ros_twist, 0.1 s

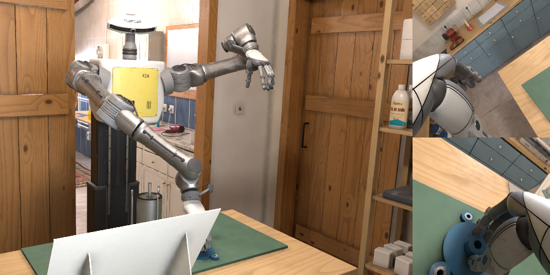R 746 -53 39, 0 0 -100, 97 -24 0, 27, tips 15 27 134, 27 72 136, 7 69 135, -11 47 60. L 522 341 553, 0 0 -100, -100 0 0, 104, tips 9 10 133, 25 -112 135, 7 -113 135, -11 -113 131. Base. Camera 1878 -829 626, -81 56 -16, 56 83 4

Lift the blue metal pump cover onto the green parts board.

right_twist: {linear: {x: -0.016, y: -0.010, z: 0.151}, angular: {x: 0.00, y: 0.00, z: -0.05}}
right_gripper: {position: 0.043}
right_thumb: {thumb_x: -0.001, thumb_y: -0.028, thumb_z: 0.004}
right_index: {index_x: -0.001, index_y: 0.028, index_z: -0.001}
right_middle: {middle_x: 0.000, middle_y: 0.034, middle_z: 0.000}
right_ring: {ring_x: 0.000, ring_y: -0.011, ring_z: 0.023}
left_twist: {linear: {x: 0.000, y: 0.000, z: 0.000}, angular: {x: 0.00, y: 0.00, z: 0.00}}
left_gripper: {position: 0.104}
left_thumb: {thumb_x: 0.000, thumb_y: 0.000, thumb_z: 0.000}
left_index: {index_x: 0.000, index_y: 0.000, index_z: 0.000}
left_middle: {middle_x: 0.000, middle_y: 0.000, middle_z: 0.000}
left_ring: {ring_x: 0.000, ring_y: 0.000, ring_z: 0.000}
cmd_vel: {linear: {x: 0.000, y: 0.000}, angular: {z: 0.00}}
